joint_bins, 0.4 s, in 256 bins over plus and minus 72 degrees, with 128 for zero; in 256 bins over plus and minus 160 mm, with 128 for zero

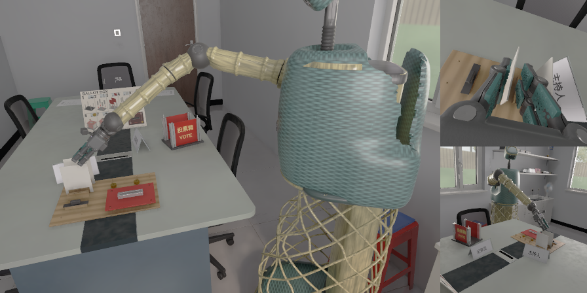R joints 105 4 41 66 -98 -12 -125, 1053 108 185, 65 38 -66, 50 -86 -1, 20. Torso joints 681. Base. Camera 115 1123 780, 25 -88 -41, -97 -26 -3

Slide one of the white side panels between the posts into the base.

125 127 129 123 135 128 120 46 128 128 128 128
